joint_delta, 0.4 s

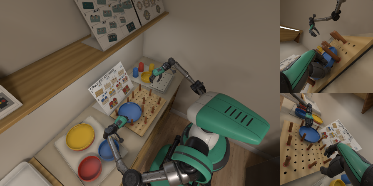R joints 55 58 -16 96 92 -87 -27, 522 -299 1084, 9 11 -99, 62 77 14, 40, tips 15 19 124, 23 74 125, 6 74 125, -10 40 66, -22 39 60. L joints 72 46 -74 75 -38 62 85, 547 99 921, 11 -51 -85, 13 86 -50, 0, tips 18 -43 123, 18 -58 125, 4 -52 124, -12 -51 122, -28 -52 109. Torso joints 248. Base. Camera 190 495 1895, 34 -56 -75, -83 -55 4

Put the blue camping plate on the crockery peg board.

R500500500500500500500501t500500500i500500500m500501500r500500501l500500500 L493497502495503500490500t494468482i502522489m501508495r500506497l500500500 B500500500
